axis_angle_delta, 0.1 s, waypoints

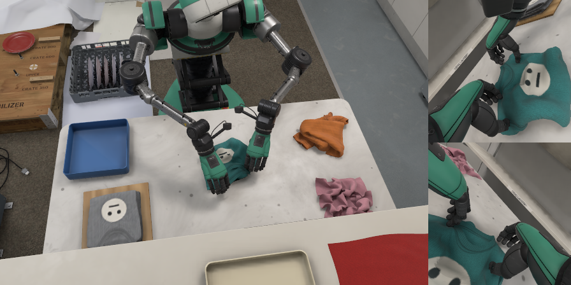R 788 -64 26, 11 4 -99, 95 30 11, 48, tips 15 16 125, 21 78 125, 4 79 125, -13 79 122, -27 81 110. L 723 72 24, 0 1 -100, -87 50 0, 45, tips 15 -17 124, 21 -77 125, 4 -77 126, -12 -77 122, -28 -79 109. Base. Camera 1276 -202 1093, -52 12 -85, 20 98 2

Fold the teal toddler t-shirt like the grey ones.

right position: 0.0 0.0 0.0; rotation: -0.53 0.65 0.54 0.7; gripper: 4.8; thumb: -0.1 -0.1 0.0; middle: 0.0 0.0 0.0; ring: 0.0 0.0 0.0; little: 0.0 0.0 0.0
left position: 0.0 0.0 -0.4; rotation: -0.88 0.45 -0.16 0.5; gripper: 4.5; thumb: 0.0 0.0 0.0; index: 0.0 0.0 0.0; middle: 0.0 0.0 0.0; ring: 0.0 0.0 0.0; little: 0.0 0.0 0.0
base: -0.1 0.0 0.0
